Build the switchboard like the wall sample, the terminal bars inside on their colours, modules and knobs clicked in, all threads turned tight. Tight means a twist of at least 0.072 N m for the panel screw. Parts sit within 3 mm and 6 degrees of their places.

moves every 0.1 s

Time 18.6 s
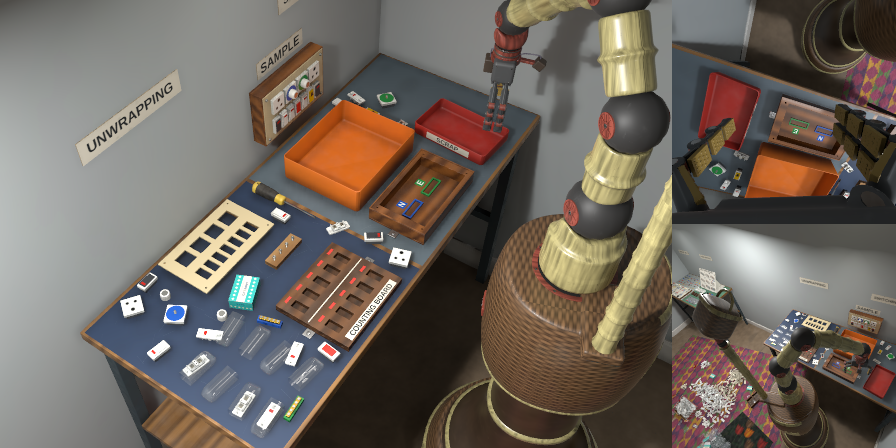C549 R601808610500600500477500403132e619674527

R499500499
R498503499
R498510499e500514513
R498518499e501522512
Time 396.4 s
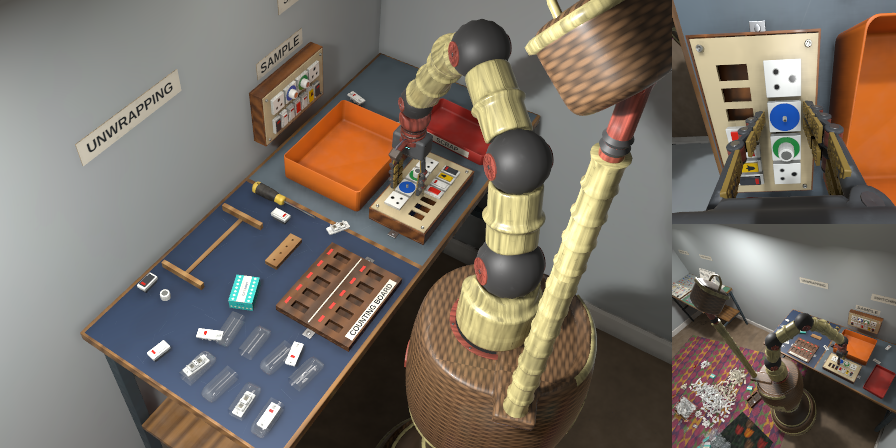C549 R549855594500600500417500556056e564705527

R494464497500498499500
R480459485500494500500
R464468471500490500500
R451483461500486500500
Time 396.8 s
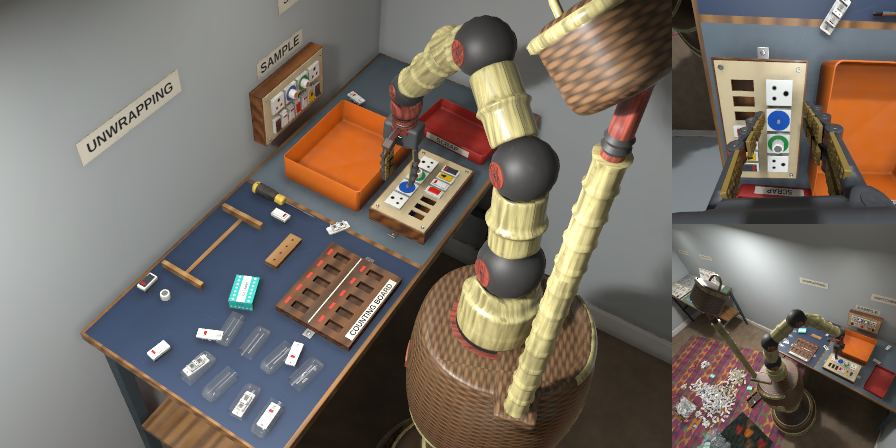C549 R540841587500600501412500547056e563697516

R446495457499485500500
R444502455499486500500
R444502456499486500500
R444502455499486500500
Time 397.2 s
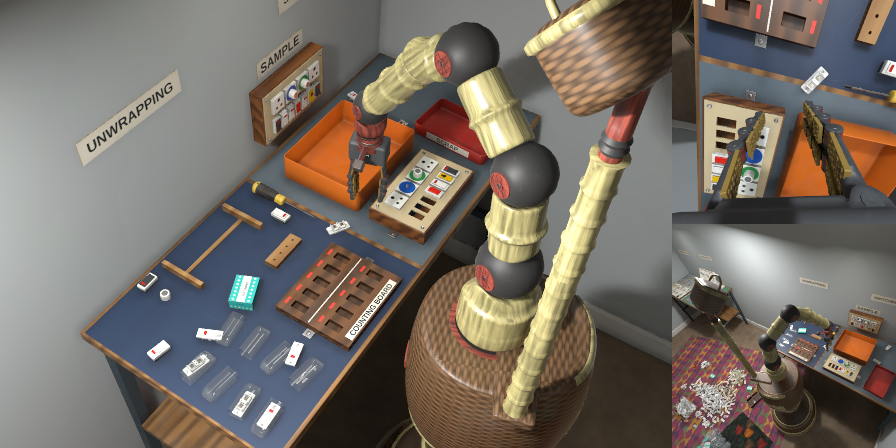C549 R518841569501600501404501529056e554694507

R444501454499485501500
R443501454499486501500
R443501454499486501500
R443502454499486500500
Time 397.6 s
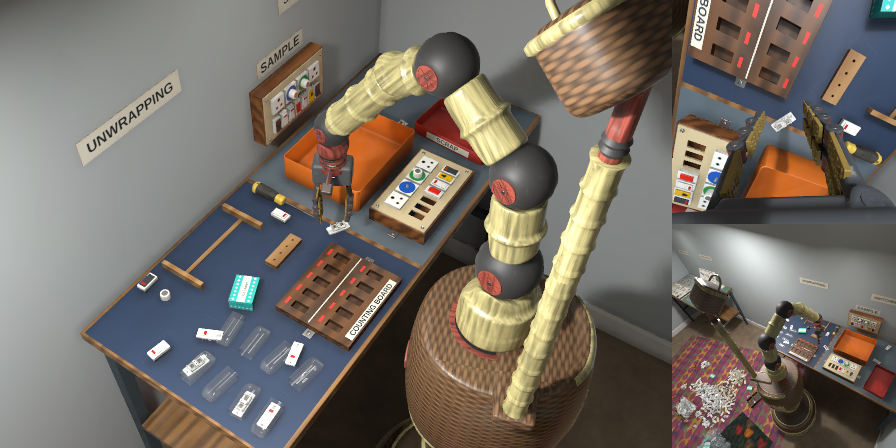C549 R497841551501600501400501509056e545694500

R443502455499485501500
R443502455499485501500
R444502455499486501500
R444502454499486501500
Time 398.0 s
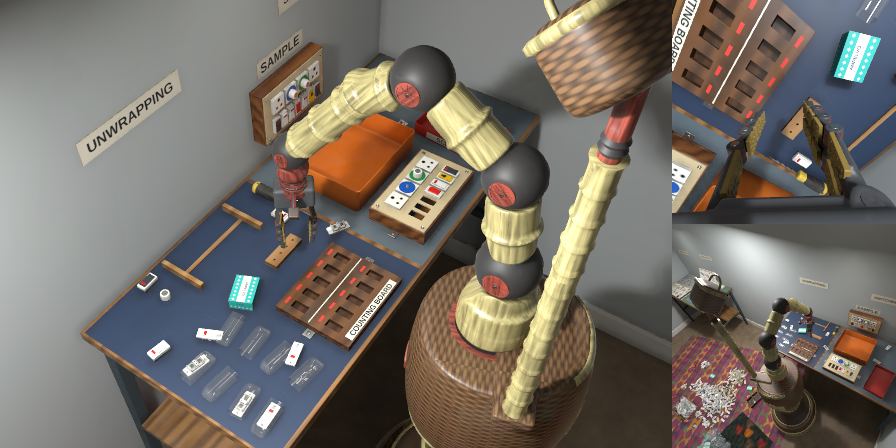C549 R475841533501600501401501489056e535696493

R443502454499486501500
R443502454499486501500
R443502455499486501500
R443502455499485501500
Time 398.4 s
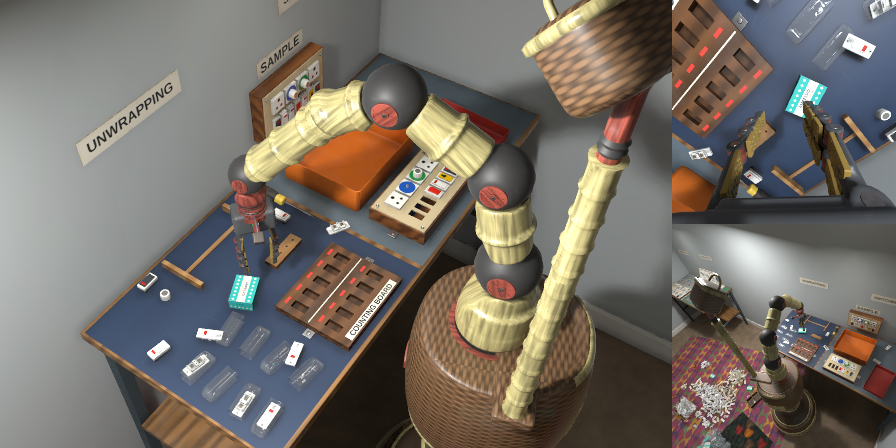C549 R454841515500600501405501470056e523700486

R443502455499485501500
R444503454500486500500
R443502454500486500500
R444503454499486501500
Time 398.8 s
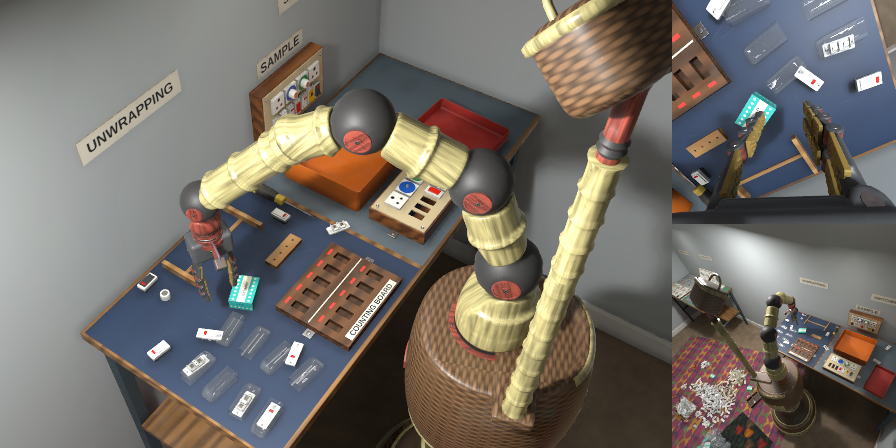C549 R432841497501600501413501452056e511707478

R443502455499485501500
R444502455499485501500
R444505456499486501500
R448514458499486501500
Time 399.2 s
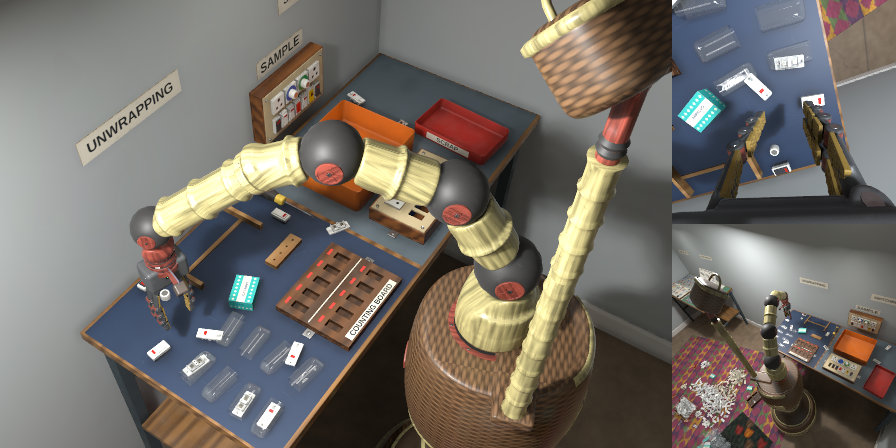C549 R410842480501600500424501435056e498716470

R456525464500487501500
R472535477500490501500
R487537491
R496525499499498501500
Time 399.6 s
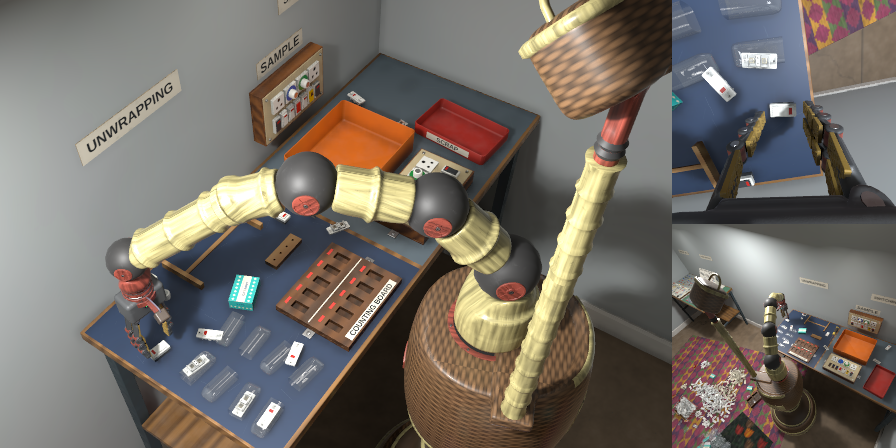C549 R401854471501600501432501427056e488730465

R499511500
hold
hold
R499501500
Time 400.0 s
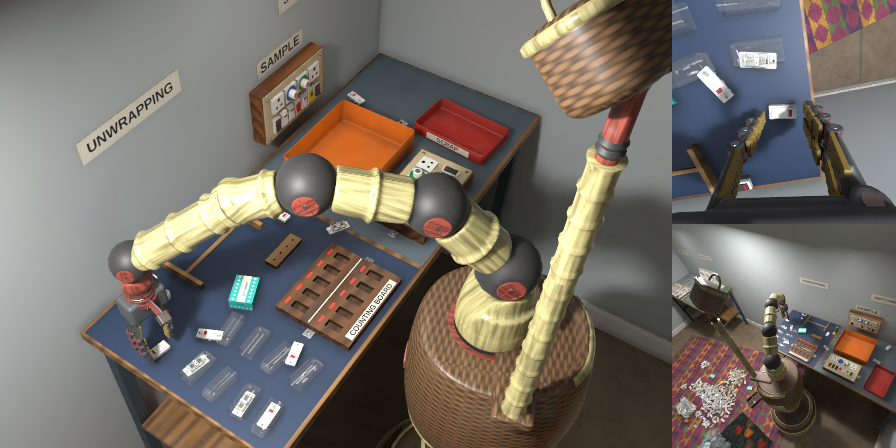C549 R401855471500600500432500426056e487731465

hold
hold
R499503500
R499503500
hold
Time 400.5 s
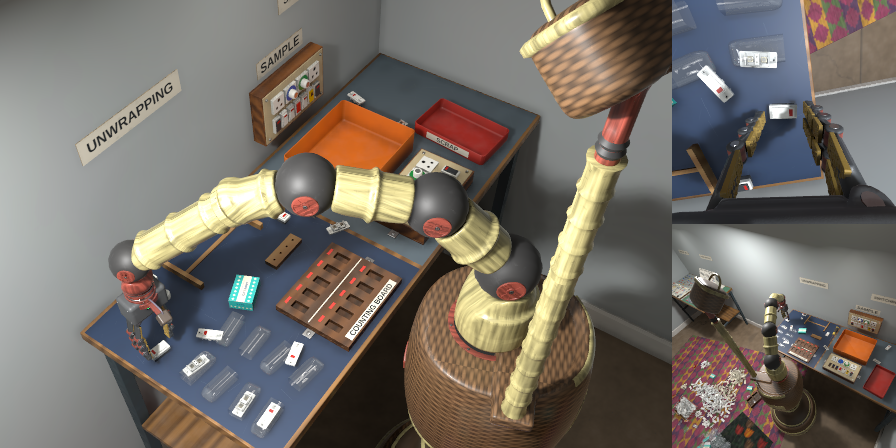C549 R401856472500600500432500426056e487731465

R498501500
hold
hold
R499507499
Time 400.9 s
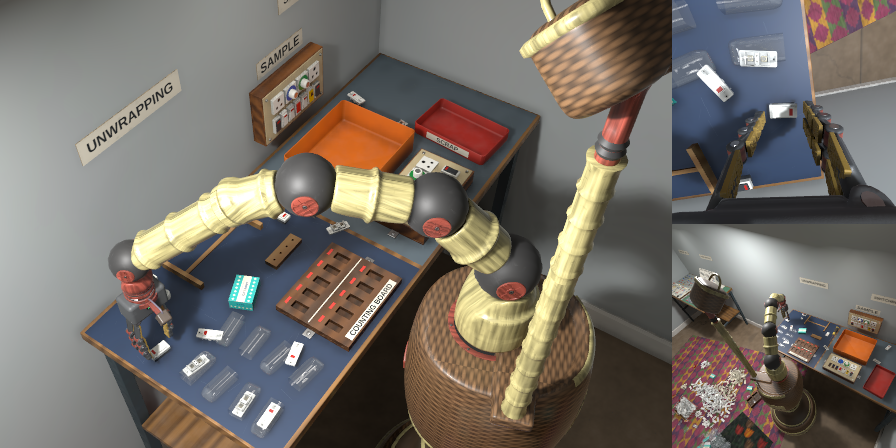C549 R401855472500600500432500427056e487731466

R500517499500502499500
R500523499
R499523500
R498515500
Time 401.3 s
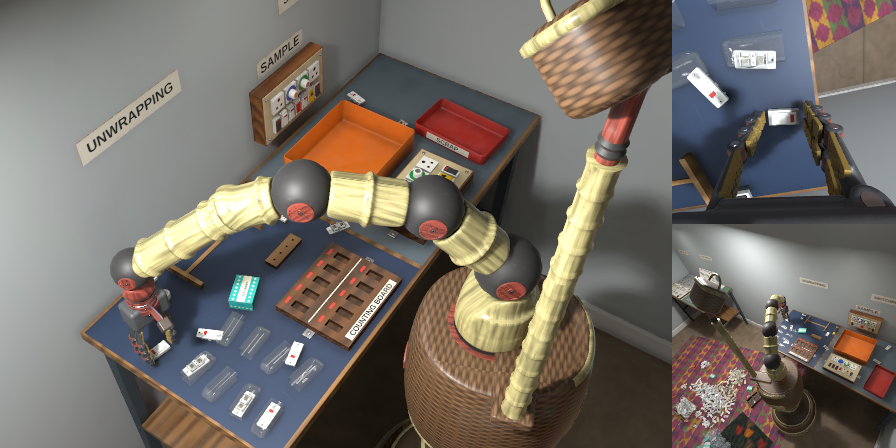C549 R401862472501600500431500428056e485735466

hold
hold
hold
R500501499
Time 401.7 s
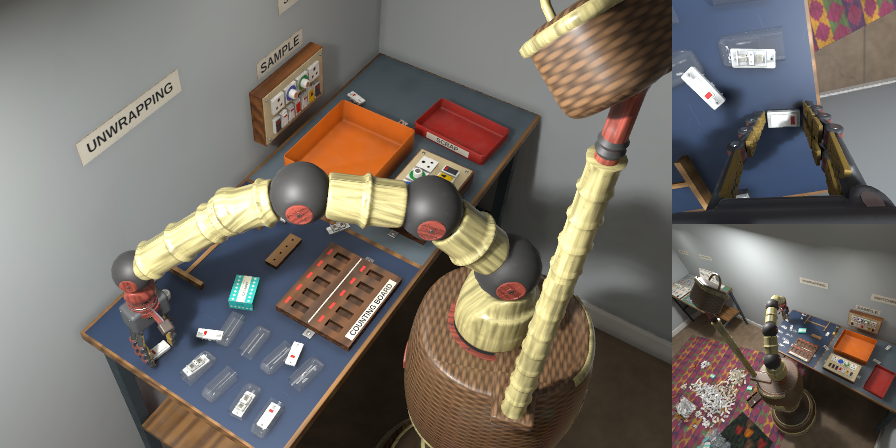C549 R401864472500600500431500428056e485736466

R500501499501500500460
R499501499501500500460
R499501499500500500460
hold
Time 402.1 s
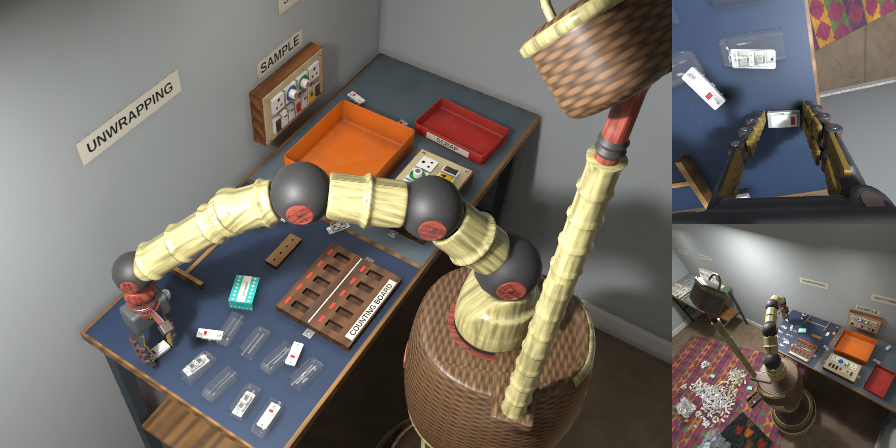C549 R401864472500600500431500428052e485736465

R499502500500500500460
R499502500500500500460
R499502499500500500490
R499502499500500500490
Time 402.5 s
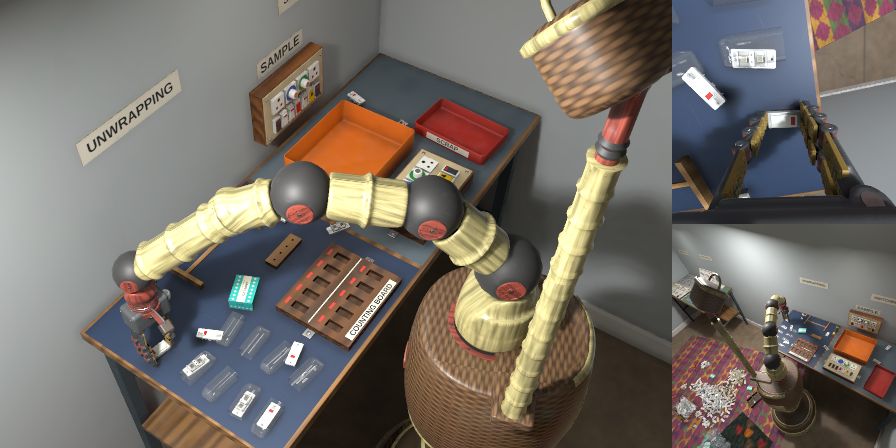C549 R401864472500600500431500428047e485736466

R499498499500500500490
R499482499
R499462500500502500500
R502444502500506500500
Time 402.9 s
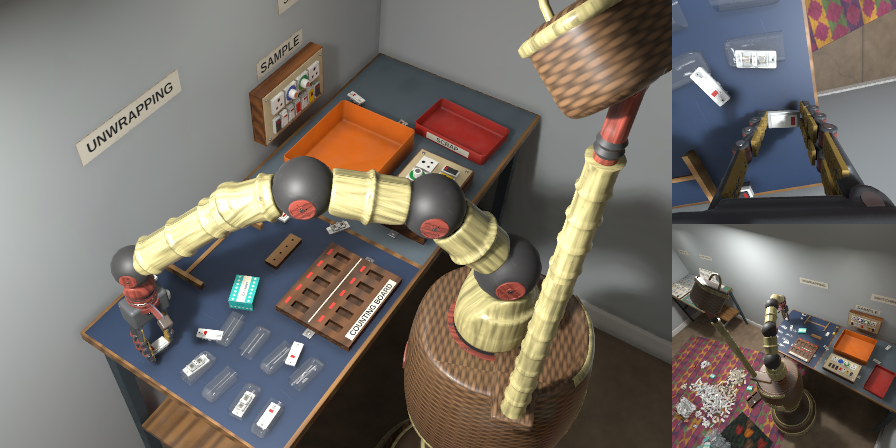C549 R401857472500600500430500428047e487731466

R510441506500510499500
R527453518500512499500
R542471529500513499500
R553489536500513499500
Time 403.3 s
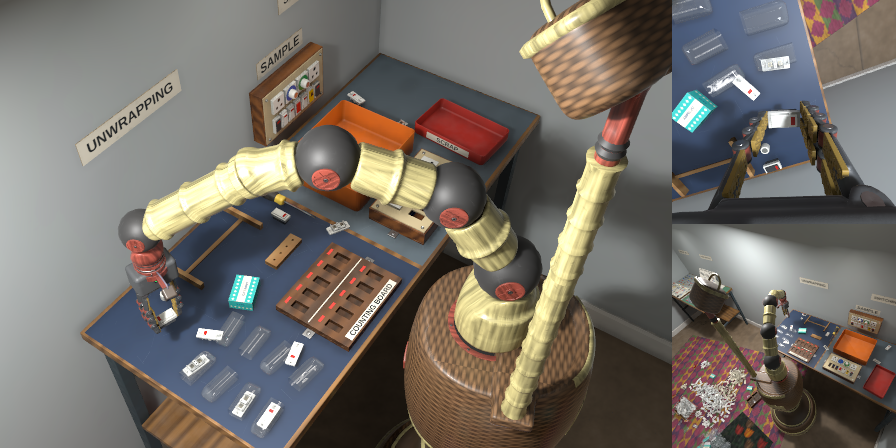C549 R411838479499600500420499440047e498715469

R555497538500513499500
R557502538501514498500
R557502538501514498500
R556502538501513499500
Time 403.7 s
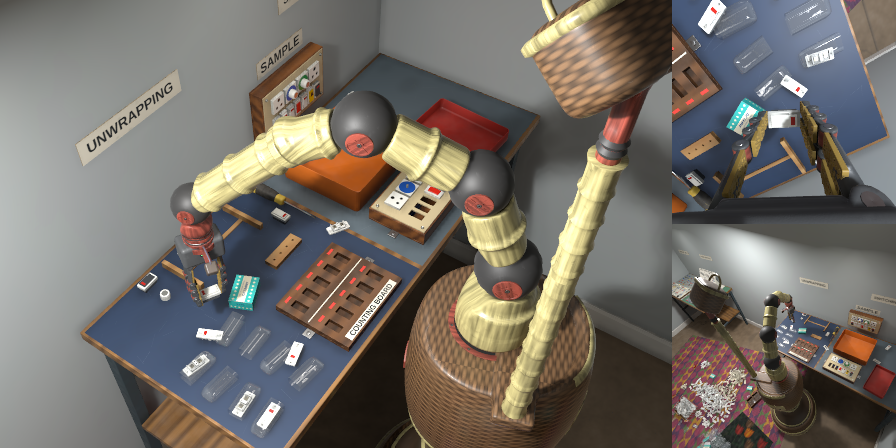C549 R434837495500600500410500456047e513704476

R556502539500513499500
R557502539500513499500
R556502539500513499500
R556501539501513499500
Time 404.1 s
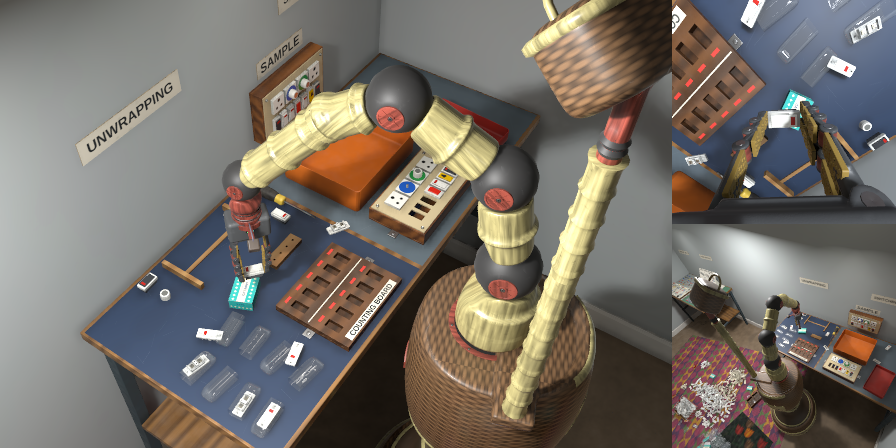C549 R457837511499600499404499473047e526697482

R556501538501514498500
R556501538501514498500
R556502539501513499500
R557502539501513499500
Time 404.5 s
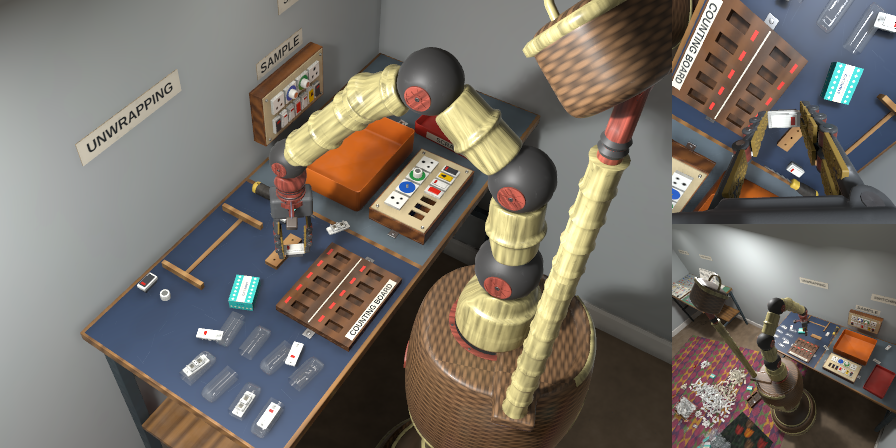C549 R479837526499600499400499491047e539692487

R557501539501513499500
R556501539501513499500
R556501539501513499500
R557501539501514498500
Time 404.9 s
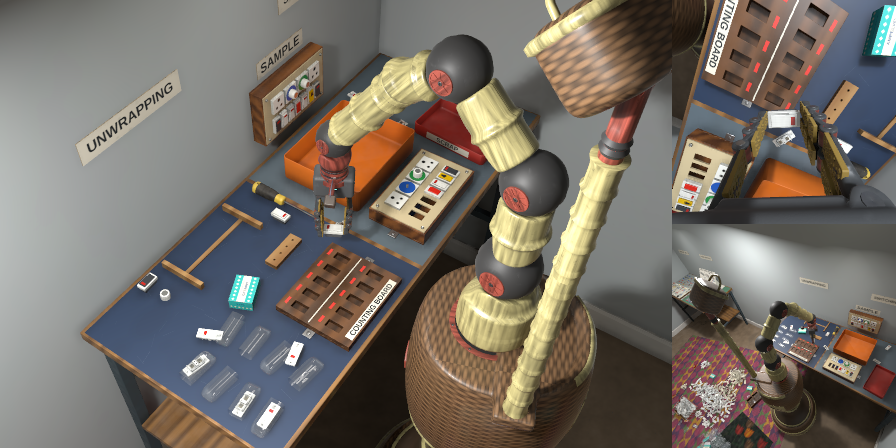C549 R503838542499600499400499509047e550690492

R557501540501514498500
R556501540501513498500
R556501540501513499500
R557500539501513499500
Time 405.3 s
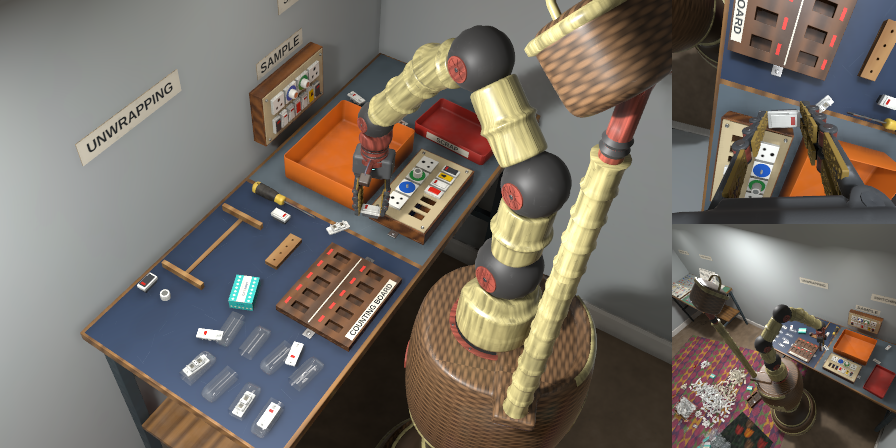C549 R525838558499600499404499527047e559689498

R557501539501514499500
R557501539501513498500
R556503539501513498500
R553511537501513498500
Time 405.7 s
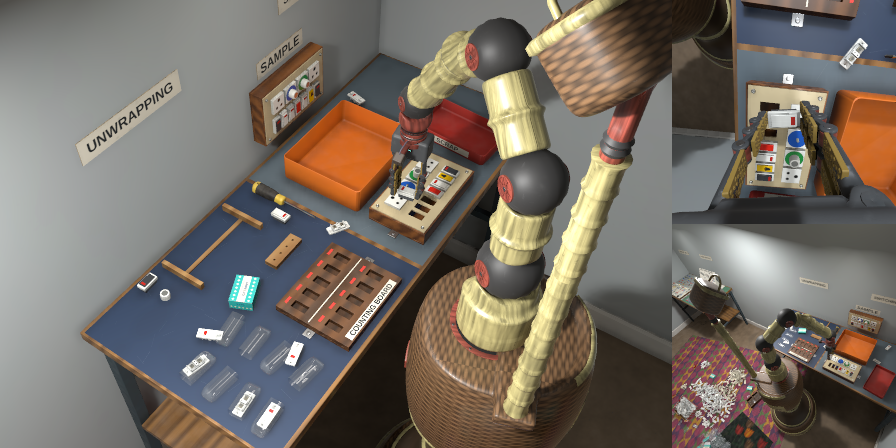C549 R548838574499600499410499545047e568690505

R546522532500512499500
R528532520500509499500
R511534510501505499500
R501524502
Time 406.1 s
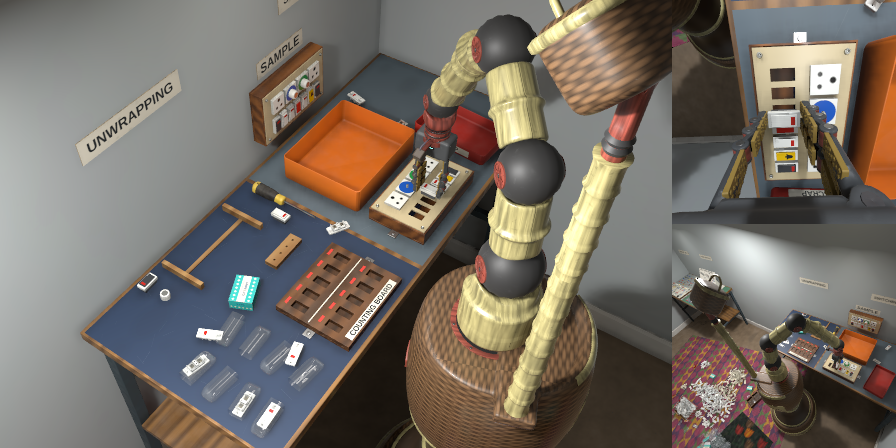C549 R562849583499600499417500556047e571697517

hold
hold
hold
hold
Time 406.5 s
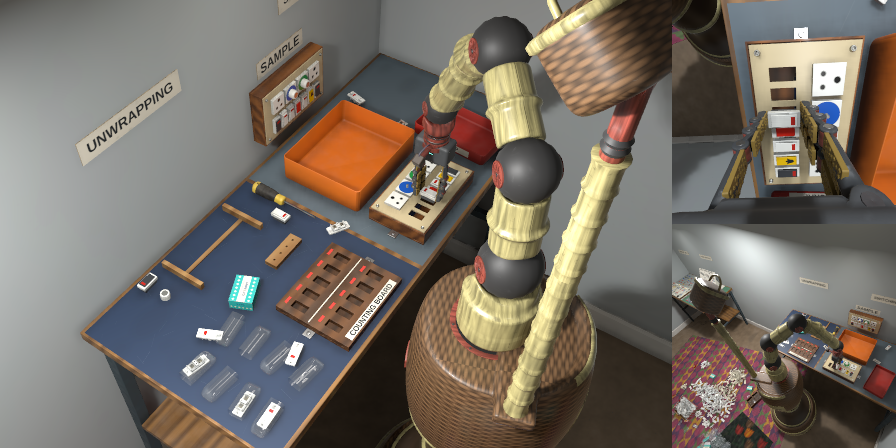C549 R562851583500600500417500556047e571698518

hold
hold
R498499499
hold
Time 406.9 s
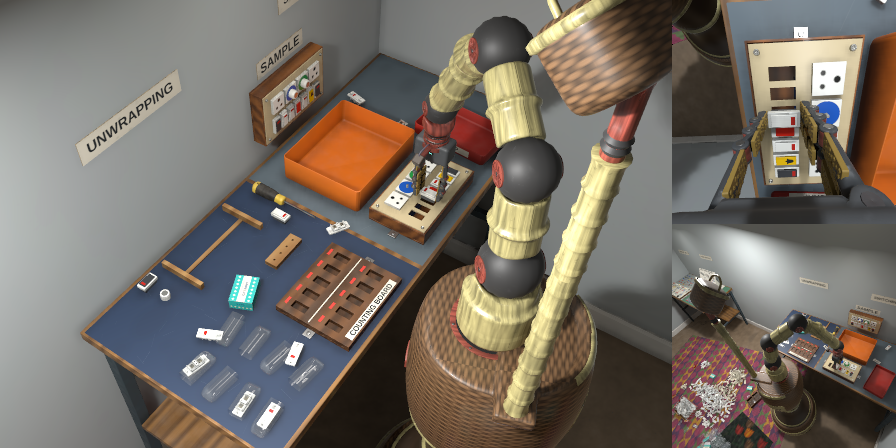C549 R562851583500600500417500556047e571698518

hold
R498500499
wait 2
R498502499
R498504498
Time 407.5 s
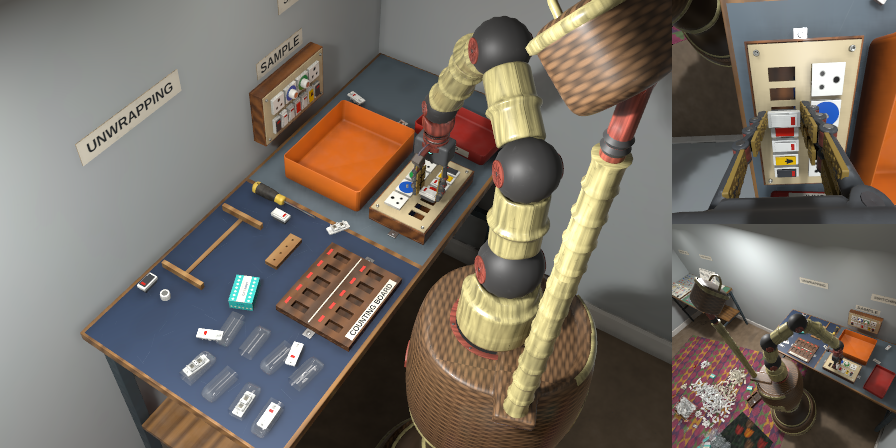C549 R561851583500600500417500556047e571698518

R498506498500500499500
R498505498
R499505499
R499504499
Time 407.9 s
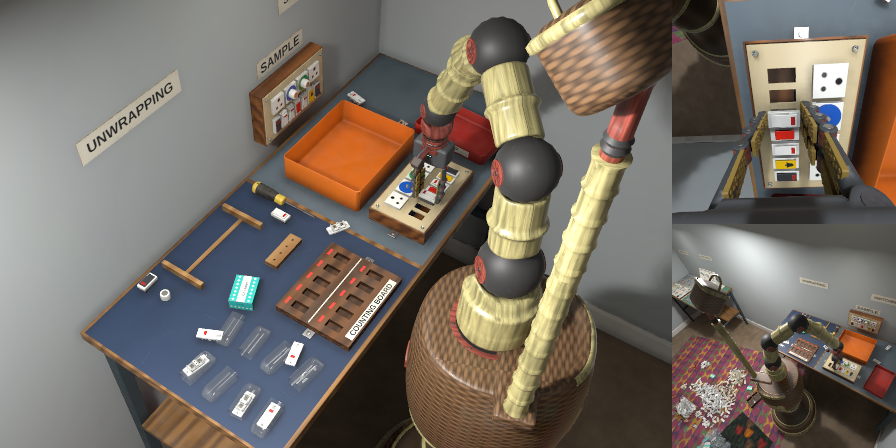C549 R561853583501600500417501556047e570699519

R499504499
hold
hold
hold
R498505499
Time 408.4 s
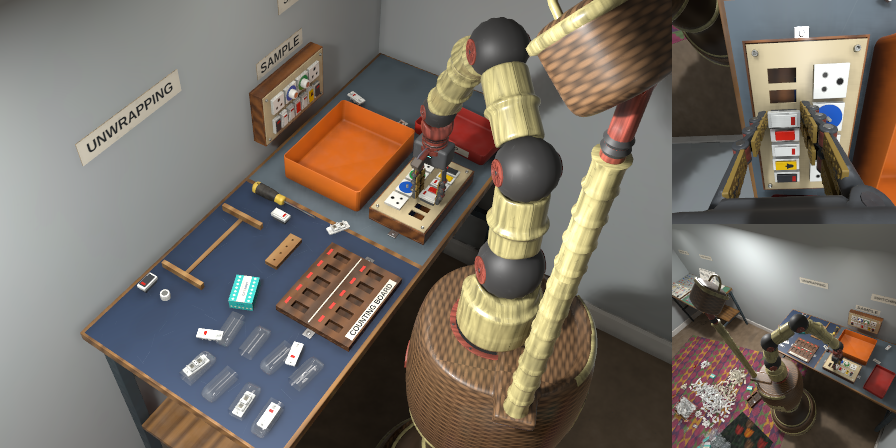C549 R561854583500600500417501556047e570699520

R498507499
R499509499
R499509499
R499511499
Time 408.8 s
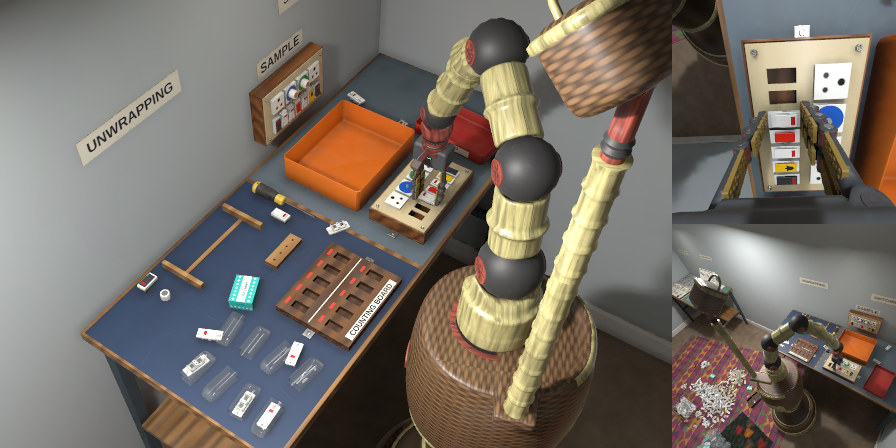C549 R561855583500600500417500556047e570700521

R499513498
R499515498
R499517498
R499513498
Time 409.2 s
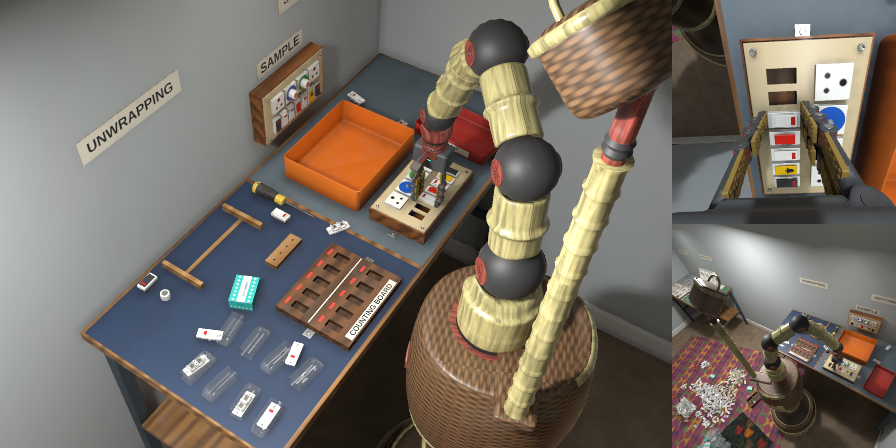C549 R561856583500600500417500556047e570701522

R499512498
R499507498
R499501499
R499500499
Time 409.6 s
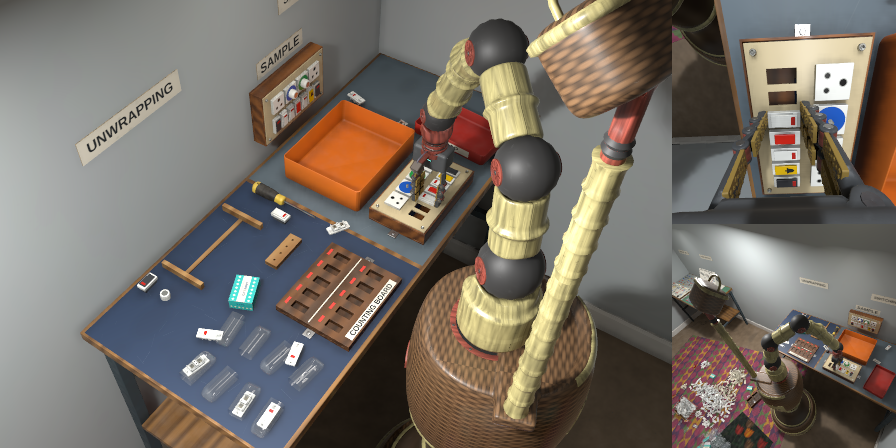C549 R561856583500600500417500556047e570701522

hold
hold
R499499498
hold
hold
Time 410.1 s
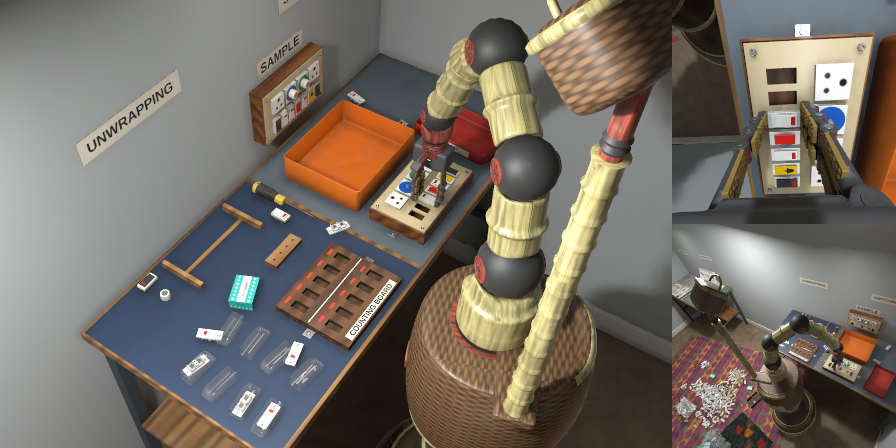C549 R561856583500600500417500556047e570701521

hold
R499500498500500500500
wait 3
R499500498500500500510
R499500498500500500509
hold
hold
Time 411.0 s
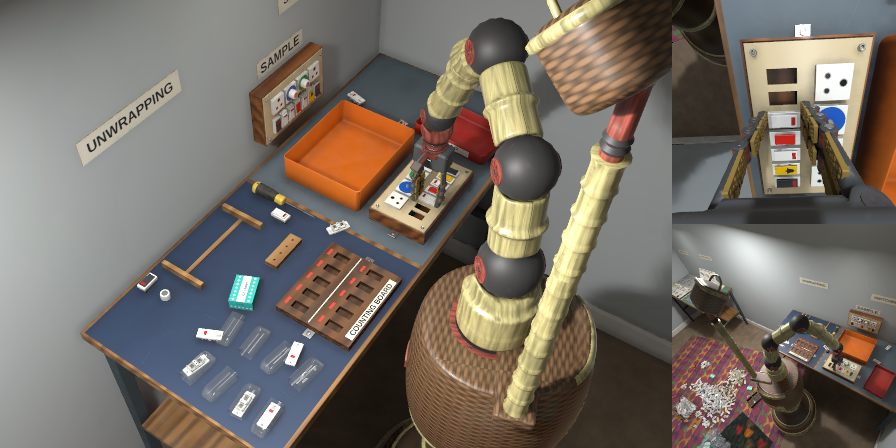C549 R561856583500600500417500556050e570701521

hold
hold
R498496500
R498482500
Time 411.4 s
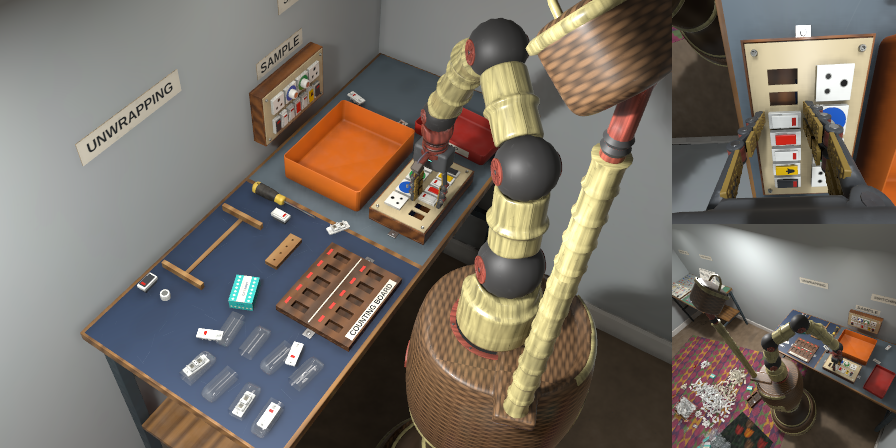C549 R561856583500600500417500556056e570701521

R496467500500496500500
R486461499500484500500
R474467497500471499500
R461481498500463499500
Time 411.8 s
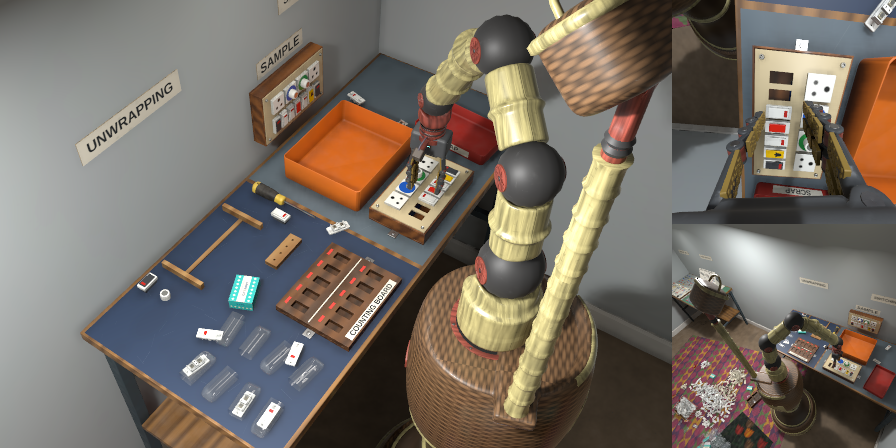C549 R557843582500600501408500538056e570694513

R455494498499461499500
R452501498499460500500
R452501498500460500500
R453501497500460501500
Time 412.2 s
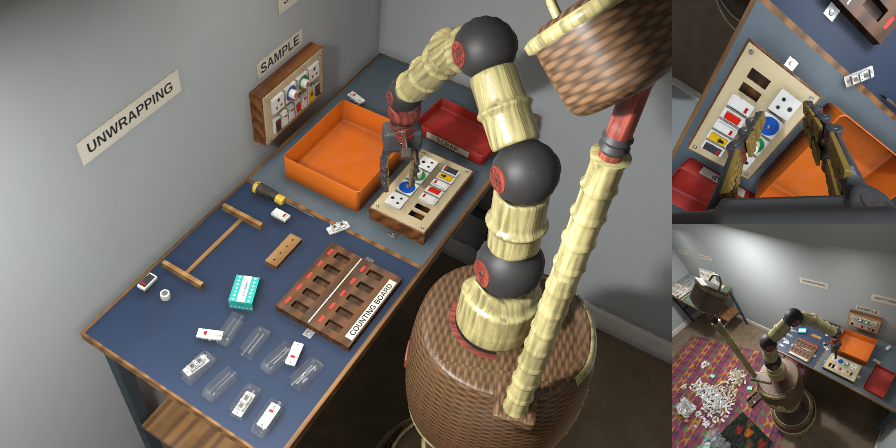C549 R539841582501600500401501484056e562695513

R453501496500460501500
R453501497500461501500
R453501497500461500500
R453501497500460500500
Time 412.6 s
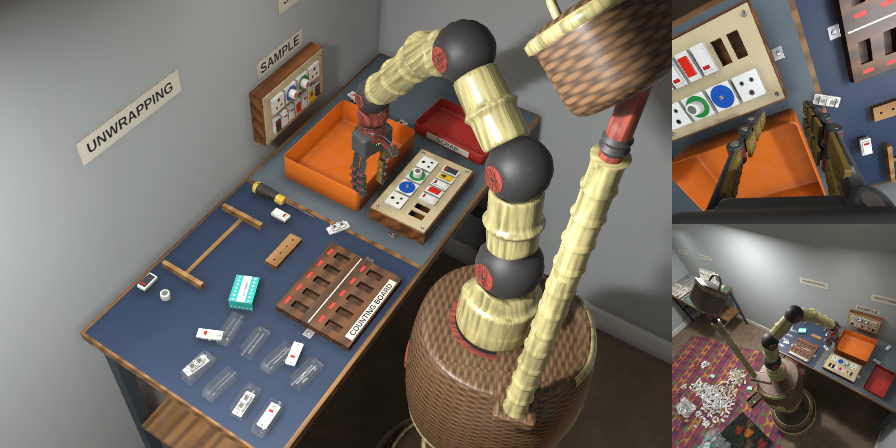C549 R520841581501600500425501434056e553697513

R453501497500460501500
R453501497500460501500
R453501497500461501500
R453501497500460501500
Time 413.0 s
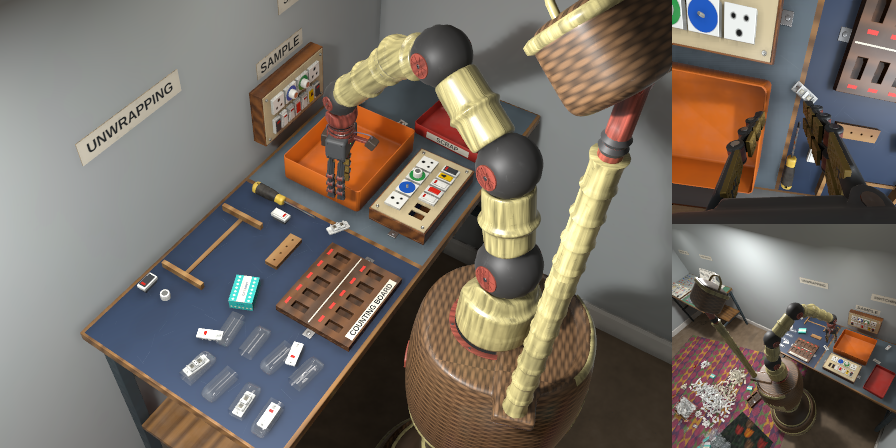C549 R502842580500600500471501404056e544700515

R453500498500460501500
R453501497500460500500
R453501497500461500500
R453501497500460501500
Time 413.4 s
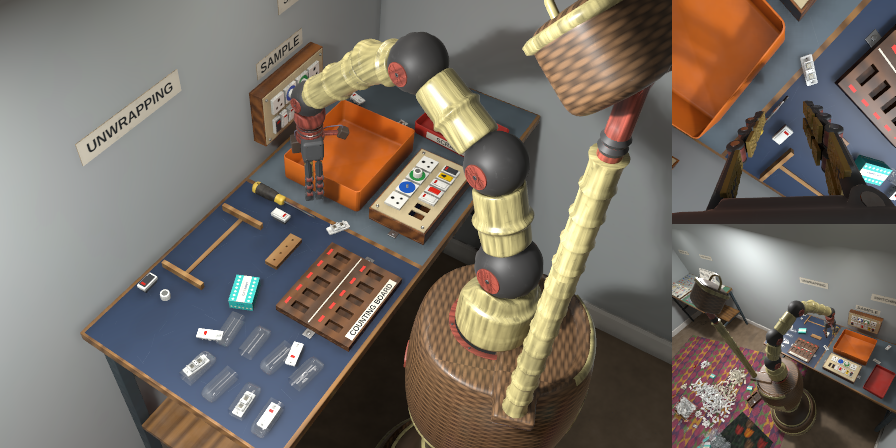C549 R483842579501600500526500403056e534705516

R454504497500460501500
R459514497500460501500
R466524498501463501500
R480534498501472501500
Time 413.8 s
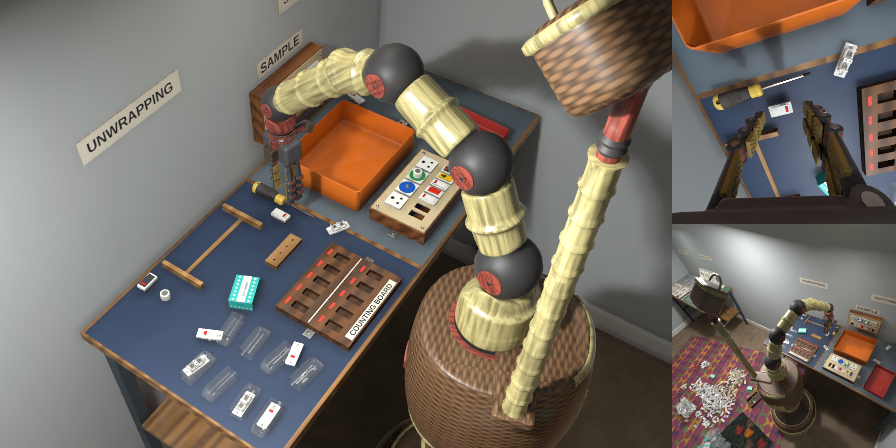C549 R467846578500600500573500431056e524713518

R490534499500483501500
R498523499500493500500
hold
hold
